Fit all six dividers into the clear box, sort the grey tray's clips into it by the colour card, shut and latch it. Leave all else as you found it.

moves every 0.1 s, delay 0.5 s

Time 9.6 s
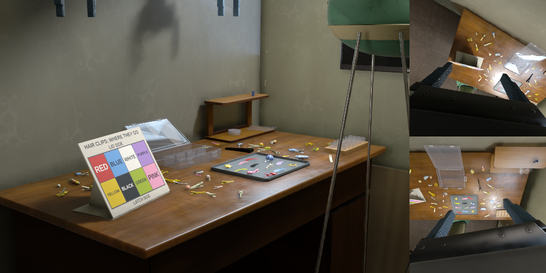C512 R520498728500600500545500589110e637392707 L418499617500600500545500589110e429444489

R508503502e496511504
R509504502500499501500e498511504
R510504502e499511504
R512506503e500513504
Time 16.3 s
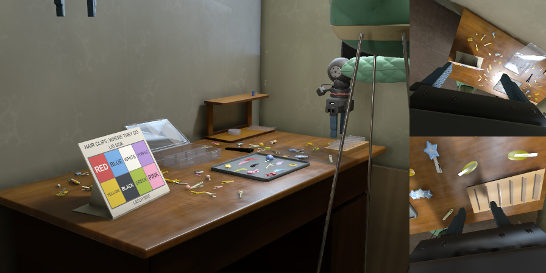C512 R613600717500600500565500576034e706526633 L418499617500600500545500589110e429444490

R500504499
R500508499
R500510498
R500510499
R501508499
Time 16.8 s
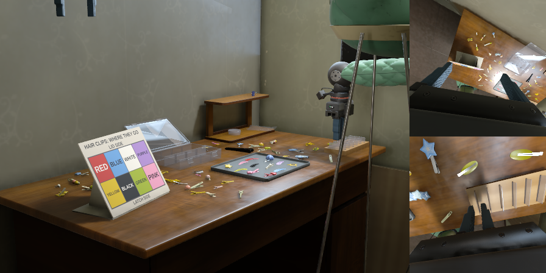C512 R613601717500600500565500576016e706526632 L418498617500600500545500589110e429444490

R501505499
R500502499
R500501499
hold
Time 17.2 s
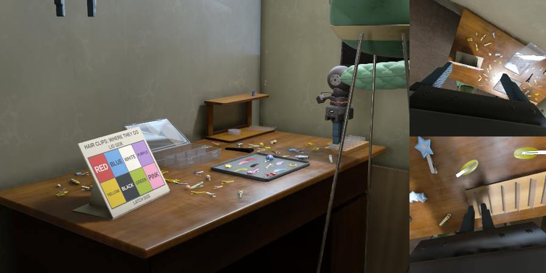C512 R613605717500600500565500576016e705527632 L418499617500600500545500589110e429444490

hold
R500498499500500500484
hold
hold
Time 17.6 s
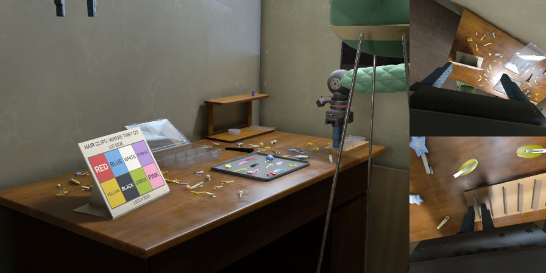C512 R613608717500600500565500576016e704528632 L418498617500600500545500589110e429444490

hold
hold
hold
R501487499
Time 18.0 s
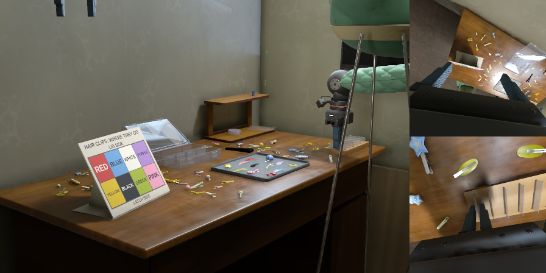C512 R613608717500600500565500576001e704528632 L418498617500600500545500589110e429444490

R499476498
R490469497
R478468495
R463478491
R452491489
R446498489
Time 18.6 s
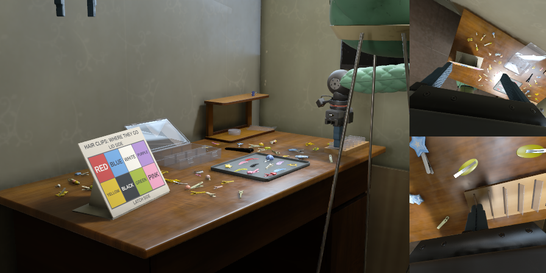C512 R613607717500600500565500576001e705528632 L418499617500600500545500589110e429444490

R447498488
R447498488e458521516
R447498488
R446498487
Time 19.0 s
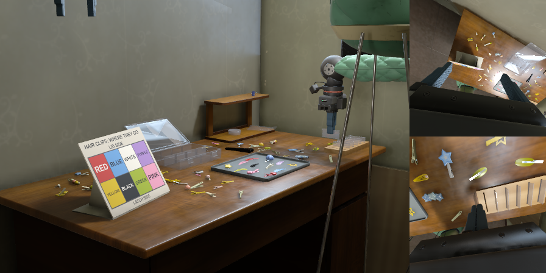C512 R604595715500600500565500576001e703527636 L418498616500600500545500589110e429444490

R446498487501501500500
R447499488
R446498488
R447498488
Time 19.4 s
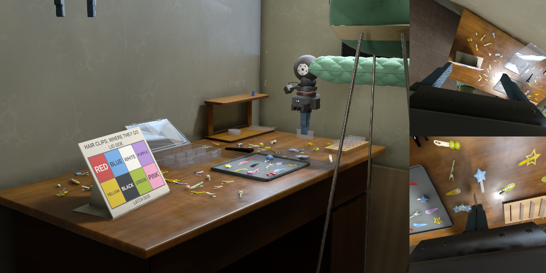C512 R578595710500600500565500576001e684537644 L418499617500600500545500589110e429444490

R447499488
R447498488
R447498488
R446498488
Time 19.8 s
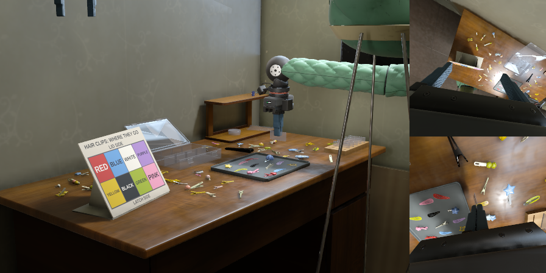C512 R555596705500600501566499576001e666544649 L418498617500600500545500589110e429444490

R446498488
R448498488
R446498487
R446498488500501501500
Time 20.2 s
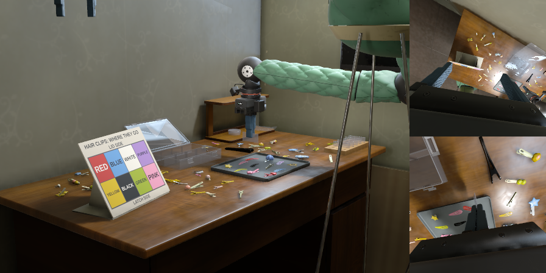C512 R532596701500600500566499576001e646549651 L418499617500600500545500589110e429444490

R448498488
R448498488
R449498488
R454498489
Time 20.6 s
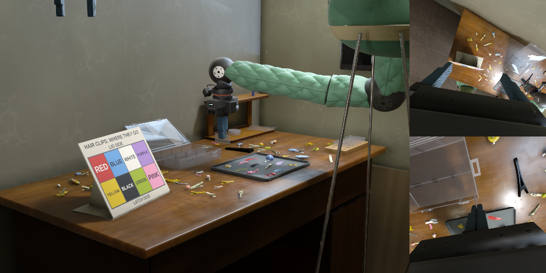C512 R511596697500600500566499576001e630552652 L418499617500600500545500589110e429444490

R462498491
R477502494
R487506496
R497505498
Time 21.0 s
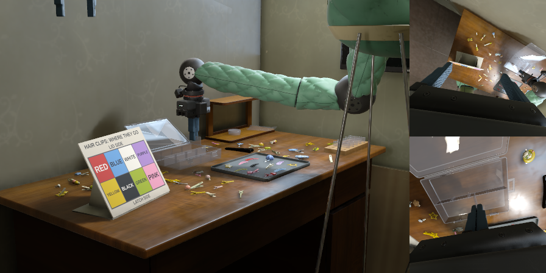C512 R488596692500600500566500575001e608553650 L418499617500600500545500589110e429444490

R500501499500500500500
R501499499
hold
hold
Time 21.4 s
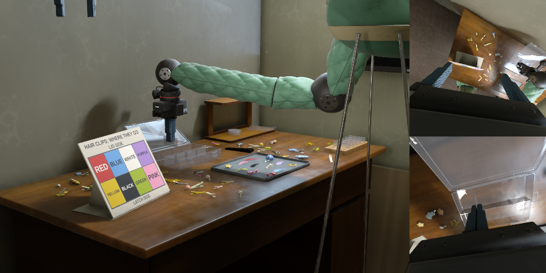C512 R471597689500600500566500575001e592551648 L418499617500600500545500589110e429444490

R499502497
R498505496
R499505496
R500503498
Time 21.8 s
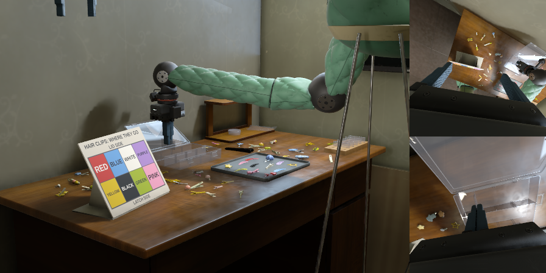C512 R470598688500600500566500575001e591551648 L418498617500600500545500589110e429444490

R500501499
R500500500
hold
R501499500
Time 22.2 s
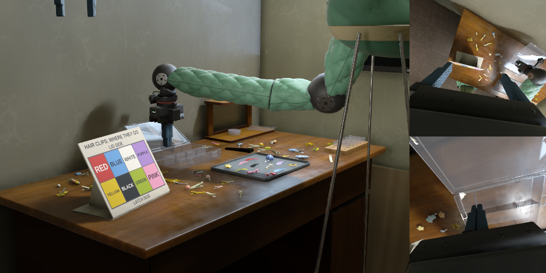C512 R470601688500600500566500575001e591552647 L418499616500600500545500589110e429444490

R502499500
R502499500
hold
R500499498
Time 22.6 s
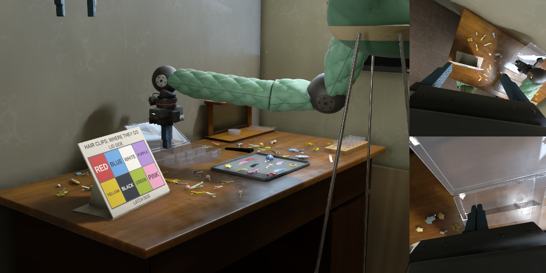C512 R470602688500600500566500575001e590552647 L418498617500600500545500589110e429444490

R500499498
R500500498
hold
hold
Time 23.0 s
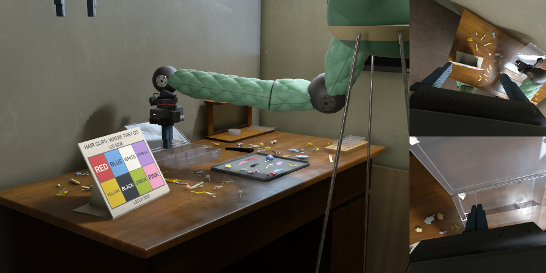C512 R470602688500600500566500575001e591552647 L418498617500600500545500589110e429444490

hold
R501503499
R501508499
R500512499
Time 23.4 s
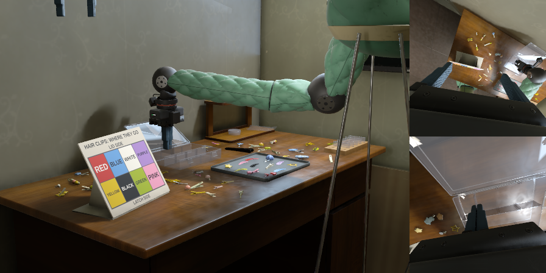C512 R470602688500600500566500575001e591552647 L418498617500600500545500589110e429444490

R500511499
R501507499
R501504499500499500515
hold
hold
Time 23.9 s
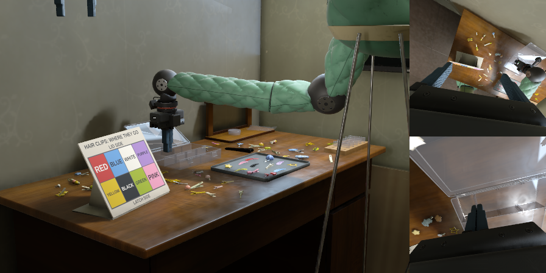C512 R470606688500600500566500575001e590552646 L418498617500600500545500589110e429444490

hold
hold
hold
R501487499
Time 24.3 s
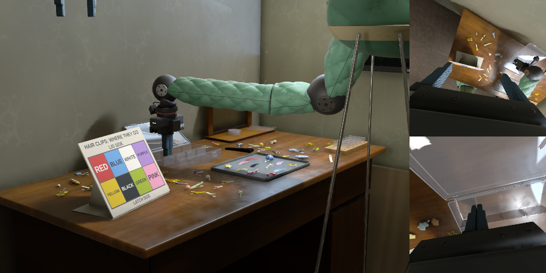C512 R470609688500600500566500576002e590552646 L418498617500600500545500589110e429444490

R503476500
R516473503
R532479506
R546487509
R552495511
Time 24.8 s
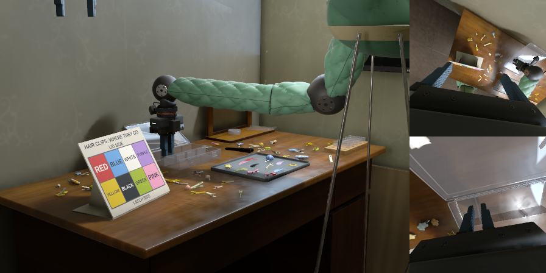C512 R470609688500600500566500576016e590552646 L418499617500600500545500589110e429444490

R555499512
R555499512
R554499511
R555499512
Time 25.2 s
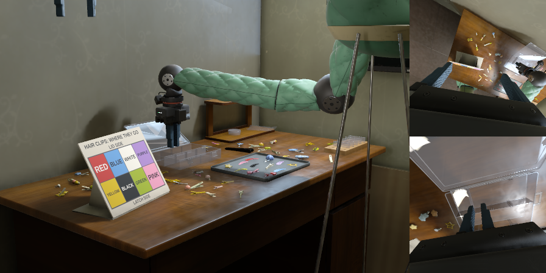C512 R479599690500600500566500576016e602553649 L418499617500600500546500589110e429444490

R554498512
R556499512
R555499511
R555499511
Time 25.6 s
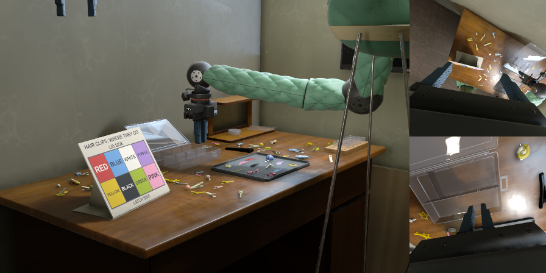C512 R502599695500600500565500576016e624553651 L418498617500600500545500589110e429444490

R554498511
R555499512
R555499512500499500500e538488496
R554499512
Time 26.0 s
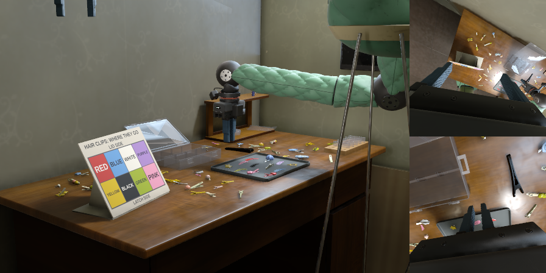C512 R523599700500600500565500576016e640550652 L418498617500600500545500589110e429444490

R554499511
R556498512
R556498512
R555499511
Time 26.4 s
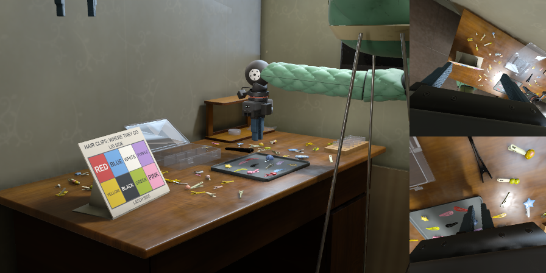C512 R549599707500600500565500576016e666543650 L418498617500600500545500589110e429444490

R554499511
R555499512
R555498512
R554498512
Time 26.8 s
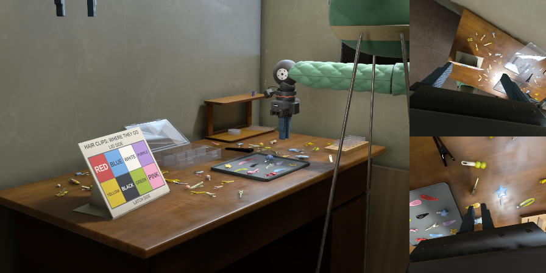C512 R573599712500600500565500576016e684536646 L418498617500600500545500589110e429444490

R549499510
R540500508
R529502505
R517505503
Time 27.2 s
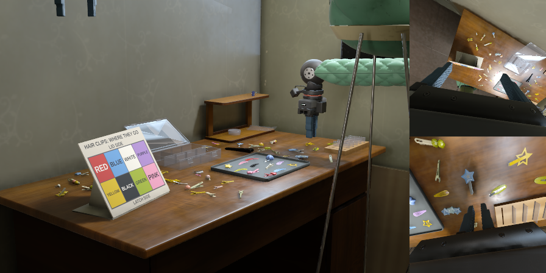C512 R596599717499600500565501576016e699528641 L418498617500600500545500589110e429444490

R506504501
hold
hold
hold
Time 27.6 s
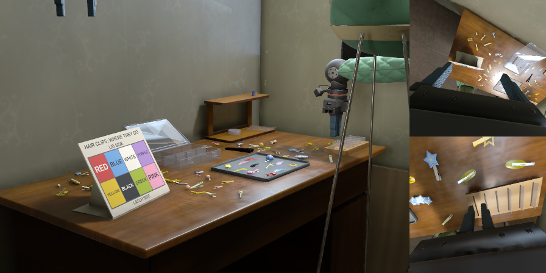C512 R615599722500600500565501576016e708523636 L418498616500600500545500589110e429444490

R501502498
R501507499
R501511499
R500511499
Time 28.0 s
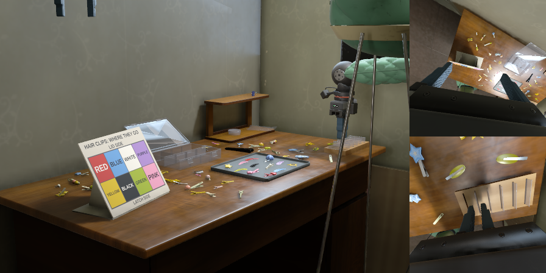C512 R618601723500600500565500576016e708523636 L418499617500600500545500589110e429444490

R500509498
R500505499
R501502499
R501501499
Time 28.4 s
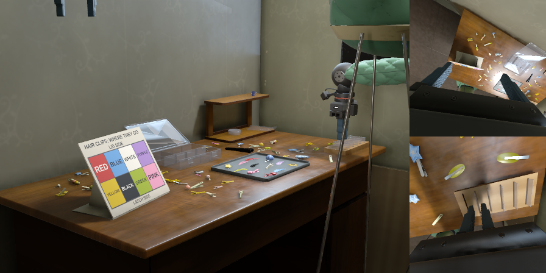C512 R618603723500600500565500576016e707523636 L418498617500600500545500589110e429444490

hold
hold
R500498499501499500484
hold
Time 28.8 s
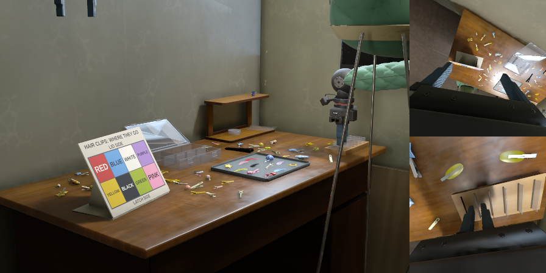C512 R618608723500600500565500576016e706525636 L418499617500600500545500589110e429444490

R501498499500500500500
hold
hold
R500498498
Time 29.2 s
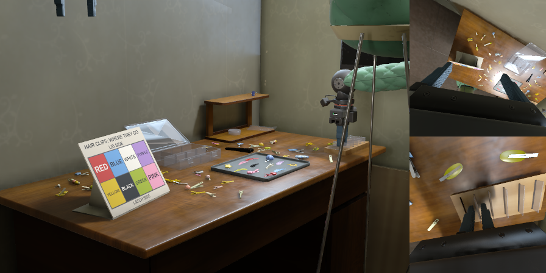C512 R618608723500600500565500576016e706525635 L418498617500600500545500589110e429444490

hold
hold
hold
R500488499
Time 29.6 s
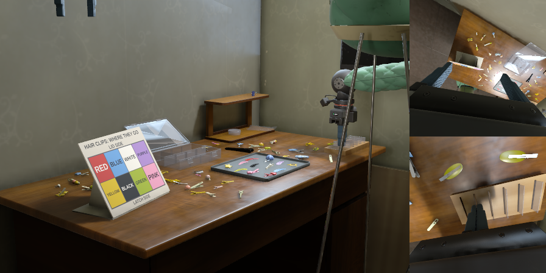C512 R618608723500600500564500576001e706525635 L418498617500600500545500589110e429444490

R499477499
R491469496
R480468491
R466477487
R455491484e474516514
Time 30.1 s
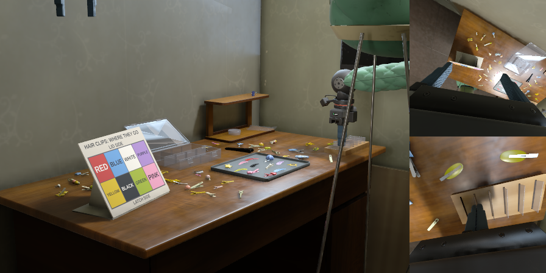C512 R618608722500600500564500576001e707524635 L418498617500600500545500589110e429444490

R448497482
R448498481
R449498482
R451499481
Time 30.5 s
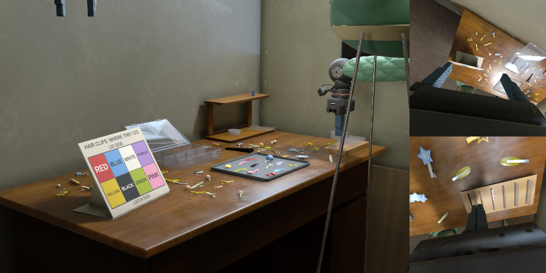C512 R612596720500600500564500576001e706523638 L418498616500600500545500589110e429444490

R450498481
R448498481500501500500
R448498481
R449498481
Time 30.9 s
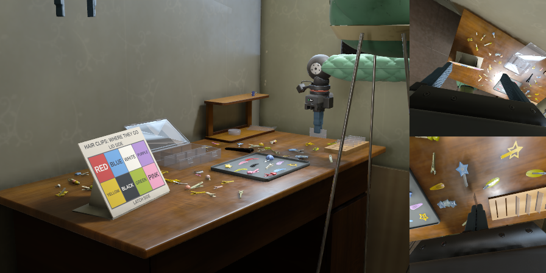C512 R593595714500600500564500576001e697529642 L418499617500600500545500589110e429444490

R449498481500500501500
R449498481
R450498482
R449498481
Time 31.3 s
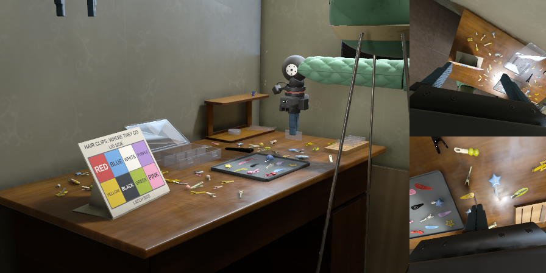C512 R568595706501600500565499576001e679538648 L418498616500600500545500589110e429444490

R449498481
R450498482
R449498482
R450498481e445513495
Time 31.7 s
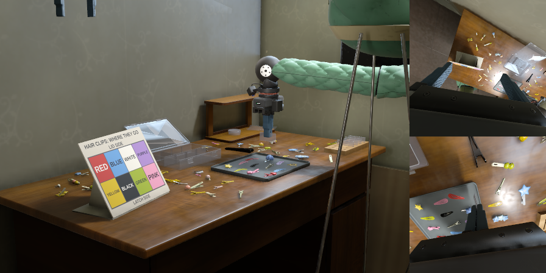C512 R546595698500600500565500576001e661545650 L418499617500600500545500589110e429444490

R450498482
R449498481
R449498481
R452498482500501500500
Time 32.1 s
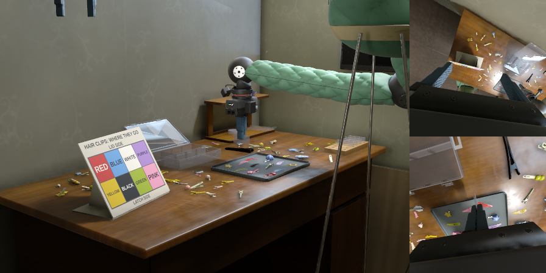C512 R524595691500600500565500576001e641551650 L418499617500600500545500589110e429444490

R458498484
R466499487
R477503490
R488505495
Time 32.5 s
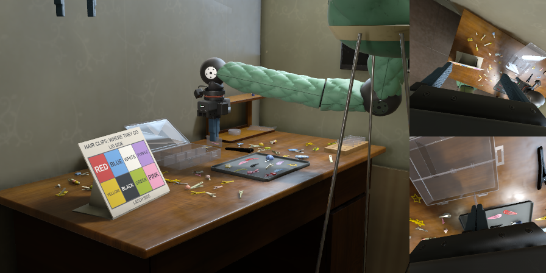C512 R502595683500600500565500576001e620555647 L418499617500600500545500589110e429444490

R496504497
hold
R501499499
hold
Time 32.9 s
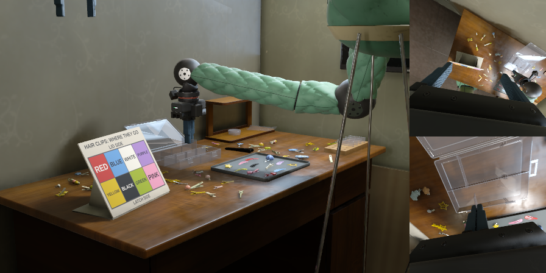C512 R486596678501600500566500575001e608556645 L418499617500600500545500589110e429444490

hold
hold
R501503499
R501507500
